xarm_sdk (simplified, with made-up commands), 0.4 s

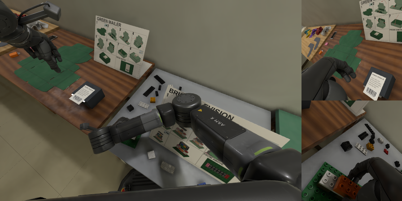R 328 113 47, 2 0 -100, 89 -45 1, 33, tips 14 22 124, 23 70 125, 7 70 125, -10 43 56, -22 41 51. L 460 301 363, 0 0 -100, -92 -39 0, 45, tips 15 -17 124, 24 -77 126, 6 -76 125, -10 -40 67, -22 -39 60. Base. Camera 86 -2 634, 58 -4 -81, -7 -100 1
right.set_servo_cartesian([327.7, 113.2, 46.7, 179.1, -0.7, 63.5])
right.set_gripper_position(294)
right.move_thumb(14.4, 22.0, 124.2)
right.move_index(23.5, 70.3, 125.4)
right.move_middle(6.6, 70.0, 124.5)
right.move_ring(-10.0, 43.0, 55.9)
right.move_little(-21.9, 41.4, 50.7)
left.set_servo_cartesian([459.8, 301.0, 363.3, -179.9, -0.2, -67.0])
left.set_gripper_position(396)
left.move_thumb(14.9, -16.8, 124.1)
left.move_index(23.9, -76.8, 125.8)
left.move_middle(6.3, -76.3, 125.5)
left.move_ring(-9.9, -40.1, 66.6)
left.move_little(-21.6, -38.8, 60.1)
base.move(0.0, 0.0, 0.0)

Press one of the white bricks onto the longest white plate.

right.set_servo_cartesian([328.3, 113.7, 79.7, 179.2, -0.7, 63.5])
right.set_gripper_position(393)
right.move_thumb(15.4, 16.9, 124.2)
right.move_index(23.5, 75.5, 125.4)
right.move_middle(6.6, 76.3, 125.5)
right.move_ring(-9.9, 41.5, 63.6)
right.move_little(-21.0, 39.3, 56.7)
left.set_servo_cartesian([459.9, 301.0, 363.0, -179.9, -0.1, -67.0])
left.set_gripper_position(399)
left.move_thumb(15.0, -16.9, 124.2)
left.move_index(23.9, -76.7, 125.8)
left.move_middle(6.4, -77.2, 126.1)
left.move_ring(-10.0, -40.1, 66.7)
left.move_little(-21.2, -38.8, 59.8)
base.move(0.0, 0.1, 0.0)
